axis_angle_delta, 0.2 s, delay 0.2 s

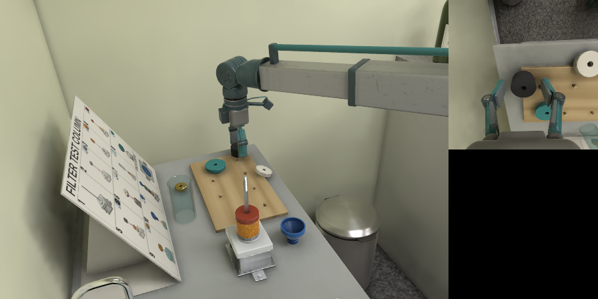R 766 494 33, 0 0 -100, -100 0 0, 66. Camera -158 760 600, 84 -20 -51, -28 -96 -8

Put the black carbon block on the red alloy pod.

position: 0.0 0.0 0.0; rotation: -0.02 0.04 -1.00 0.3; gripper: 3.3
